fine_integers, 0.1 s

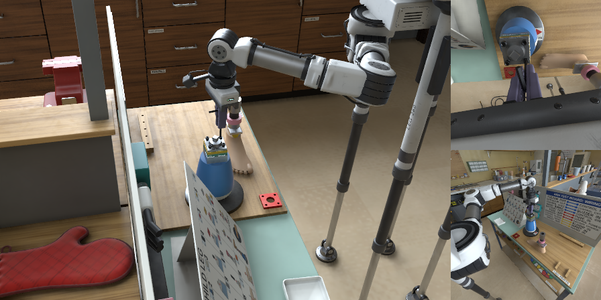R 719 171 1059, 1 -1 -100, 16 -99 1, 4. Base. Camera 989 1281 1865, -20 -76 -62, -97 23 3
71911,17083,105873,31208,2573,74,428,0,0,0

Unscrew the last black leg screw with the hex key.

71914,17086,105703,31029,4227,79,29,-6,6,0
